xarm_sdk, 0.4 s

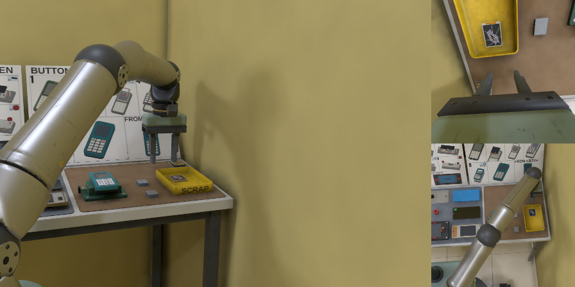R 467 518 40, -1 0 -100, -100 0 1, 48. Camera 95 -636 369, 40 89 -23, 91 -40 5
arm.set_servo_cartesian([466.8, 517.8, 40.0, 179.7, -0.1, -90.1])
arm.set_gripper_position(370)

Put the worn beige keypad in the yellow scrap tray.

arm.set_servo_cartesian([470.8, 522.3, 41.4, 181.2, -0.1, -94.8])
